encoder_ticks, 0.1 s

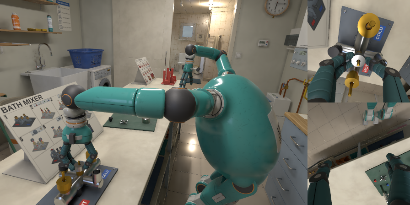R joints 138 93 -81 130 123 -96 -20, 345 -238 201, 0 -1 -100, 4 100 -1, 126, tips 0 -75 146, 12 74 147, -12 74 147. L joints 114 126 -99 87 -76 85 -165, 325 659 94, 2 2 -100, -86 -52 -2, 23, tips 0 22 145, 12 -19 146, -12 -18 147. Torso joints 401. Base. Camera -151 974 501, 50 -80 -33, -84 -54 5
3615,3107,1127,3530,3444,953,1823,126,0,-75,146,12,74,147,-12,74,147,3350,3483,926,3043,1188,3020,174,23,0,22,145,12,-19,146,-12,-18,147,401,0,0,2048

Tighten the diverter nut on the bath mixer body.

3615,3107,1127,3530,3444,952,1823,126,0,-75,146,12,74,147,-12,74,147,3325,3479,943,3044,1194,3016,358,27,0,24,145,12,-22,146,-12,-21,147,401,0,0,2048
